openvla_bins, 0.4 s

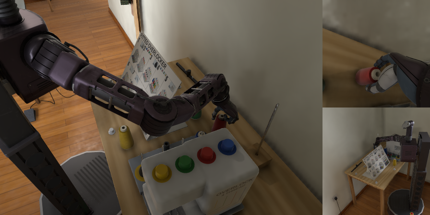R 241 46 893, -18 67 72, 98 19 7, 53, tips 12 7 105, 20 72 105, 6 72 105, -9 34 55, -18 33 50. Base. Camera 769, -2 -70 -72

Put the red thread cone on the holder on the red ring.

128 128 129 128 128 128 120 128 131 128 128 125 128 128 124 128 128 128 128 128 128 128 128 128 128
